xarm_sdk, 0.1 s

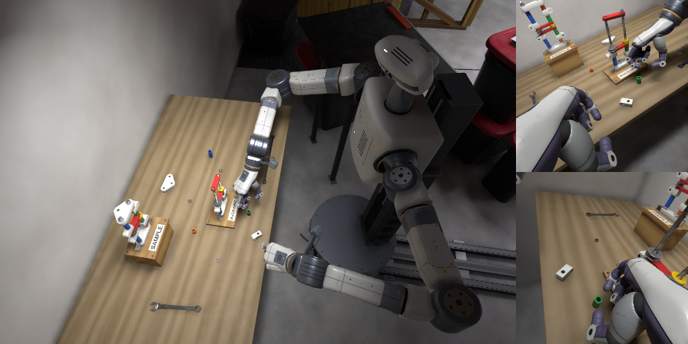R 518 113 57, -19 33 -93, 79 61 5, 18, tips 17 24 106, 17 70 107, 6 44 74, -10 40 66, -22 39 59. L 431 338 139, -11 -33 -94, -92 39 -3, 16, tips 18 -26 107, 17 -68 108, 6 -44 74, -10 -40 66, -21 -39 59. Base. Camera 477 712 1157, 1 -56 -83, -100 4 -4
right.set_servo_cartesian([517.8, 113.5, 57.4, 176.8, -22.1, 129.2])
right.set_gripper_position(159)
right.move_thumb(17.4, 23.7, 106.4)
right.move_index(17.3, 69.9, 107.1)
right.move_middle(6.3, 43.5, 74.3)
right.move_ring(-9.7, 40.1, 65.7)
right.move_little(-21.5, 39.1, 59.4)
left.set_servo_cartesian([430.6, 338.3, 138.8, -178.1, -20.2, -113.6])
left.set_gripper_position(138)
left.move_thumb(17.6, -25.6, 106.6)
left.move_index(17.2, -68.4, 108.1)
left.move_middle(6.5, -43.9, 74.1)
left.move_ring(-9.8, -40.0, 66.2)
left.move_little(-21.1, -38.6, 59.3)
base.move(0.0, 0.0, 0.0)

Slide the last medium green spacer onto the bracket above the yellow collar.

right.set_servo_cartesian([517.6, 113.5, 56.3, 176.7, -22.0, 129.1])
right.set_gripper_position(163)
right.move_thumb(17.3, 23.4, 106.3)
right.move_index(17.9, 70.6, 107.2)
right.move_middle(6.3, 43.9, 74.2)
right.move_ring(-9.7, 40.3, 65.8)
right.move_little(-21.4, 38.8, 59.2)
left.set_servo_cartesian([430.5, 338.3, 139.0, -178.0, -20.2, -113.6])
left.set_gripper_position(134)
left.move_thumb(17.6, -25.3, 106.6)
left.move_index(17.8, -68.3, 107.8)
left.move_middle(6.5, -43.8, 73.5)
left.move_ring(-9.9, -40.0, 66.3)
left.move_little(-20.8, -38.6, 59.3)
base.move(0.0, 0.1, 0.0)
